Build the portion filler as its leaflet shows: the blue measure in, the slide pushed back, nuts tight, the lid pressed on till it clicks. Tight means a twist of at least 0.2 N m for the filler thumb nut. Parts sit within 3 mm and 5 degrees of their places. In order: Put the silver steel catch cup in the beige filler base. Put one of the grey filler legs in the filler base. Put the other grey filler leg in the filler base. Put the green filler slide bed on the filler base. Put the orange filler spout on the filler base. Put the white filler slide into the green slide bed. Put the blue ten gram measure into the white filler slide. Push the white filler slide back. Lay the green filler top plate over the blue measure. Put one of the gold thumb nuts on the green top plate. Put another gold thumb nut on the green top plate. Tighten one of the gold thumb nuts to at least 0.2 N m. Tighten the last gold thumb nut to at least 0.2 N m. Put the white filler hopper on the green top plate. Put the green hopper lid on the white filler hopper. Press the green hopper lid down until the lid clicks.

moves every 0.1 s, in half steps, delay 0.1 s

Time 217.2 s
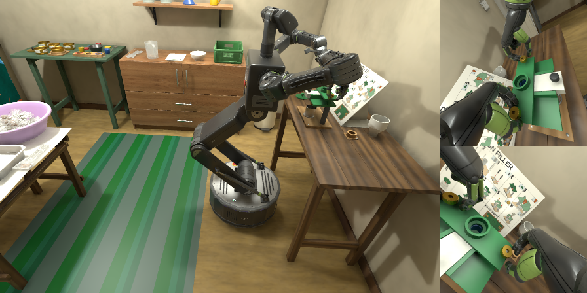C537 R650624526500600497596501527020t516534623i514573624m504565624r490540562l479540556e608567447 L651624574501600502435499576032t514477624i524430625m506431625r490459562l479461556e619579669

R485498543507400502500t499490502i509498502m502505502r500500504l500500503 L496498512497414499500
R496500512502408499500t499491501m501504501r500500505e499568465 L497500505499414498500r500500501l500500501
R500502494503412501500i503498500r500500503e517588475 L497500491502414499500i500501500
R502502489503408501500t500499500i502499500r500500501l500499501e537594496 L497498486503410501500l500500501e531436405
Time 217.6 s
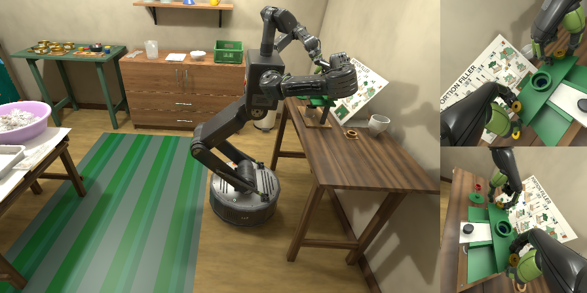C537 R648623534501600498556501583032t515523624i523570626m506570625r490540565l479540559e609581442 L650624578501600500402501522031t515476624i524430625m506431625r490459563l479461557e625567657

R502502493501402502500e546574516 L497498492501404502500i500501500r500501501e524434397
R500502500501398502500t500501500 L497500499501398502500e523446393
R497502503500394500500 L496500501501396502500e513452394
R497502503498392501500 L494500502501394502500i500499500e492444395
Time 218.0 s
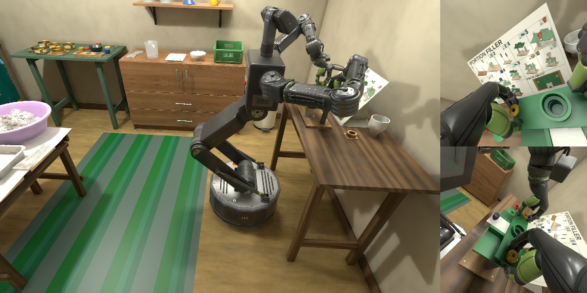C537 R649623532501600500487501599031t515523624i525568626m506570625r490540566l479539559e620592448 L650624575501600501413501451030t515476624i524431625m506431625r491460564l478461558e628555634

R497502503498392501500i500498500m500499500 L496500499500394500500t500499500i500501500r500500502l500500502e486452403
R497502503498404501500t500504500i499494500m500495500 L497500499500406500500t500495500i500504500m500504500
R497502503498420501500 L498500501500422500500
R499502503496448501500t499500500i499494500m500496500 L498500501500450500500t500496500i500504500m500504500
